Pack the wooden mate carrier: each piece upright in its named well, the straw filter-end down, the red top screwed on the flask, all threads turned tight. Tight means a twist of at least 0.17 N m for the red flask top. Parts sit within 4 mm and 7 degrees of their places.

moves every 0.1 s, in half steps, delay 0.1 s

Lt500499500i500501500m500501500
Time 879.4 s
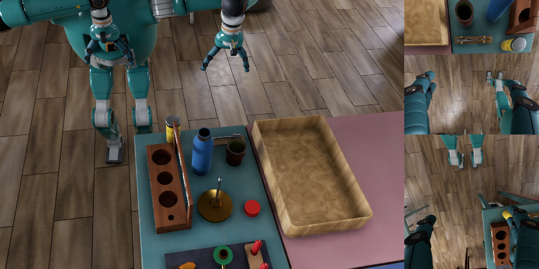C551 R434698487501600501600499509126t500425646i512574647m488574647e361653476 L533696482500600501400500491126t500575645i512426647m488426647e552663549

L495510497500508500500t500491500i500509500m500509500
L485526490500520500500t500488500i500512500m500512500
L476540481499536497500t500489500i500511500m500511500
L469550474498550496500t500492500i500511500m500511500
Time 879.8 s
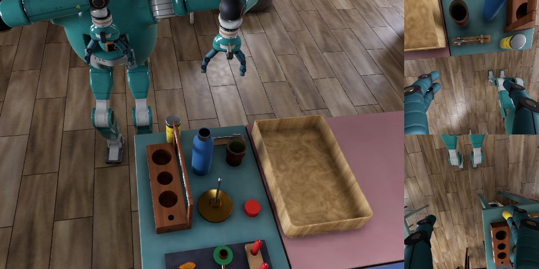C551 R434698487501600500600499509126t500425646i512574647m488574647e361653476 L531700481501600501400501502111t500565646i512436647m488436647e552663548

L470554469498558496500t500494500i500511500m500511500
L476550468499560497500t500494500i500511500m500511500
L483548469499560497500t500494500i500511500m500511500
L490546469497560498500t500493500i500511500m500511500
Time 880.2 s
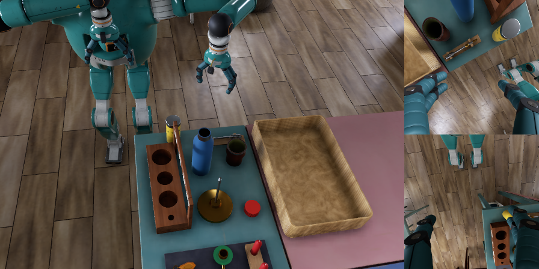C551 R434698487501600500600499509126t500425646i512574647m488574647e361653476 L525711474503600500410503544090t500557646i512449647m488449647e551663543

L497544469497560498500t500492500i500511500m500511500
L506544470497560498500t500492500i500511500m500511500
L514546469497558498500t500491500i500512500m500512500e497498491
L521546470497558498500t500491500i500512500m500512500e498502492
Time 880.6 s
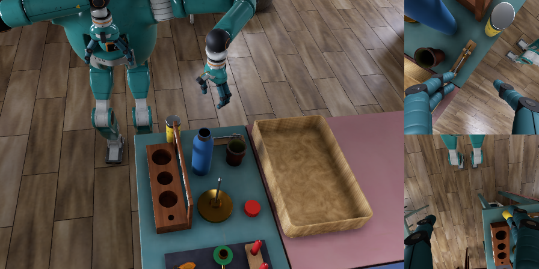C551 R434698487501600500600499509126t500425646i512574647m488574647e361653476 L525720468504600497435505576071t500549646i512461647m488461647e551664539

L526548469494554498500t500491500i500512500m500512500e501512491
L532558471496550499500t500489500i500513500m500513500e501512491
L530568474497542501500t500488500i500506500m500506500
L521576480498528499500t500487499i500506499m500506499
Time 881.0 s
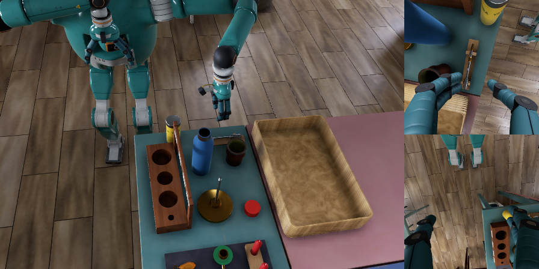C551 R434698487501600500600499509126t500425646i512574647m488574647e361653476 L531733461502600493474508596041t500536646i512477647m488477647e550665537

L512572486498514499500t500487499
L506556492498506499500t500497499i500504499m500504499
L502534497t500491497i500510498m500510498
L501514498t500499500i500501500m500501500
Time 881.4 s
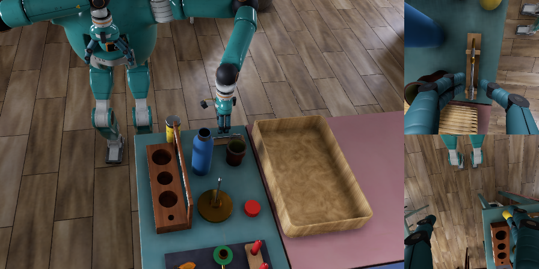C551 R434698487501600501600499509126t500425646i512574647m488574647e361653476 L534747458501600492484508598026t500524645i512481646m488481646e550668533

Lt500491498i500504499m500504499
Lt500500501i500496501m500496501
Lt500498500i500501500m500501500
Lt500502502i500497501m500497501
Lt500501501
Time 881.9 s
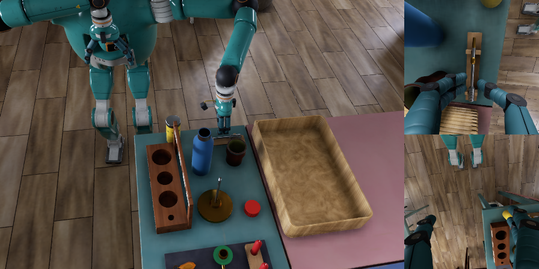C551 R434698487501600501600499509126t500425646i512574647m488574647e361653476 L534748458502600492484509598020t500520645i512483646m488483646e550669532

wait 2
L499508502
L498520503
L497536501
L499548497
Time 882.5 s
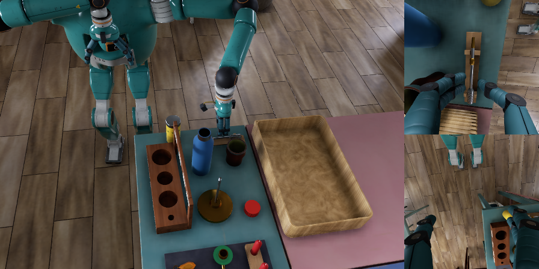C551 R434698487501600501600499509126t500425646i512574647m488574647e361653476 L533751459502600492484509598020t500520645i512482646m488482646e550669532

L501548496
L499538497
L499524497
hold
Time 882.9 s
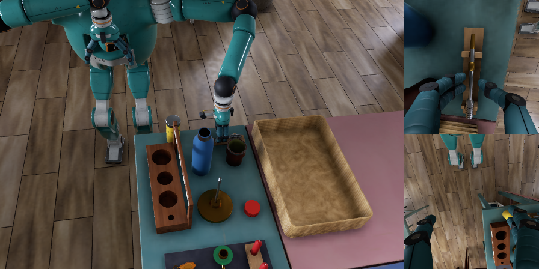C551 R434698487501600501600499509126t500425646i512574647m488574647e361653476 L533760458502600492484508598020t500520645i512482646m488482646e549672529

hold
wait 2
L500498500t500495500i500505500m500505500
L500496500e499494502
Lt500495500m500505500e499494502
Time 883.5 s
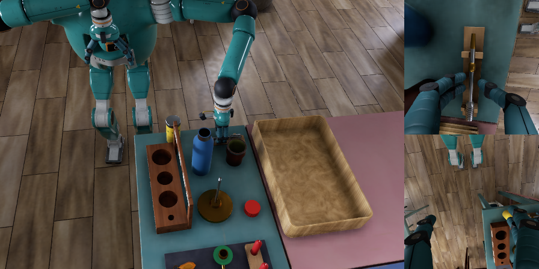C551 R434698487501600501600499509126t500425646i512574647m488574647e361653476 L533761458502600492484509598020t500520645i512482646m488482646e549672529

Lt500495500i500505500m500505500
Lt500495500i500505500m500505500
Lt500495500i500505500m500505500
Lt500495500i500505500m500505500
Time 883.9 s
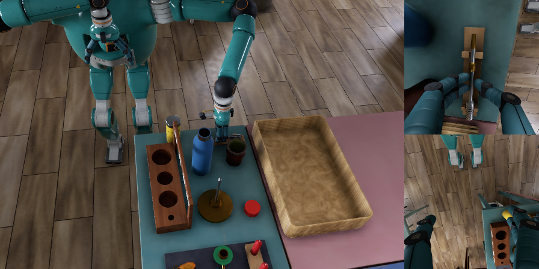C551 R434698487501600501600499509126t500425646i512574647m488574647e361653476 L533761458502600492484509598007t500513645i512488647m488488647e549671529

Lt500498499i500502499m500502499
Lt500495497i500504498m500504498
Lt500492496i500506497m500506497
Lt500492496
Li500506497m500507497
